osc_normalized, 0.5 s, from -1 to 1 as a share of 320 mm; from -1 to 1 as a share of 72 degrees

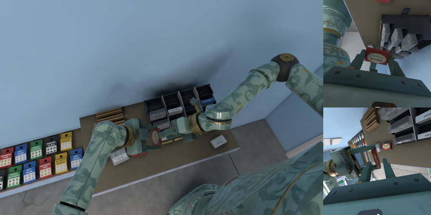R 390 109 191, 37 62 -69, -18 -68 -71, 32. L 410 141 165, -16 -69 -70, 91 -38 17, 63. Base. Camera 183 276 869, 40 -28 -87, -53 -85 3

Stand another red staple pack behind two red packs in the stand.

[0.038, 0.054, -0.060, -0.021, -0.014, 0.007, 0.42, 0.000, 0.000, 0.000, 0.000, 0.000, 0.000, -0.09, 0.000, 0.000, 0.000]
